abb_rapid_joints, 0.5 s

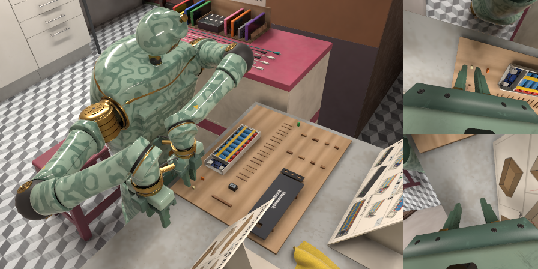R joints 116 70 -73 112 161 -145 -165, 469 -357 139, -1 1 -100, 100 -2 -1, 44. L joints 134 -18 -102 82 143 -89 122, 402 -165 53, 1 1 -100, -2 100 1, 18. Torso joints 153. Base. Camera 916 -653 851, -51 55 -66, 78 62 -8
T_ROB_R: MoveAbsJ [116.2,70.2,-72.5,112.2,161.4,-145.5,-165.5], vmax, fine, tool0;
T_ROB_R: g_MoveTo 43.9;
T_ROB_L: MoveAbsJ [133.8,-18.4,-102.4,82.5,143.1,-89.0,121.7], vmax, fine, tool0;
T_ROB_L: g_MoveTo 17.7;
Set_torso [152.8];
Set_base [0.0,0.0,0.0];

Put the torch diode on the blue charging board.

T_ROB_R: MoveAbsJ [116.2,70.1,-72.5,112.3,161.4,-145.5,-165.4], vmax, fine, tool0;
T_ROB_L: MoveAbsJ [132.2,-17.7,-103.3,82.9,141.2,-88.1,120.5], vmax, fine, tool0;
Set_base [0.1,-0.1,0.0];
